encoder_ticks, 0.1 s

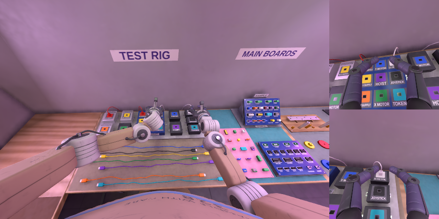R joints 11 -3 -15 86 16 -31 82, 586 -204 965, 91 1 -41, 5 -100 8, 24, tips 0 -20 146, 0 20 147. L joints 46 4 -82 72 31 -67 137, 573 65 972, 84 7 -54, 0 -99 -13, 24, tips 0 20 146, 0 -20 146. Torso joints 622. Base. Head 0 48. Camera 95 -1 1490, 67 0 -75, 0 -100 0
2178,2008,1882,3027,2228,1690,2980,24,0,-20,146,0,20,147,2574,2090,1120,2863,2396,1282,3607,24,0,20,146,0,-20,146,622,0,0,2048,2049,2595

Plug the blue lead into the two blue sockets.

2148,2044,1869,3117,2224,1580,2926,23,0,-20,146,0,20,147,2571,2178,1178,2995,2314,1186,3498,24,0,20,146,0,-21,147,622,0,0,2048,2049,2595
